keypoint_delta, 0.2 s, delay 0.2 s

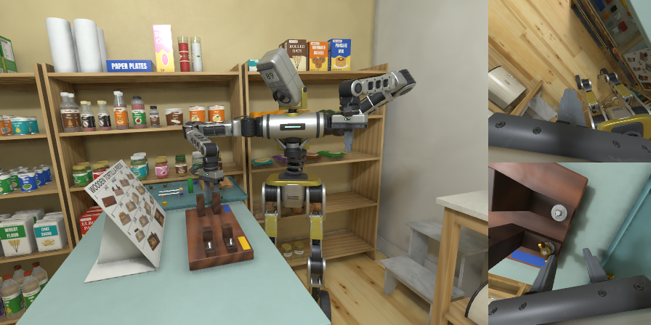R -156 367 1069, -1 100 0, -75 -1 66, 45. L 373 151 912, 0 100 0, -77 0 63, 0. Base. Camera 439, -1 20 98, 100 4 0

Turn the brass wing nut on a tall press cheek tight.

R506501473504500497497500502 L500500500 B500500500
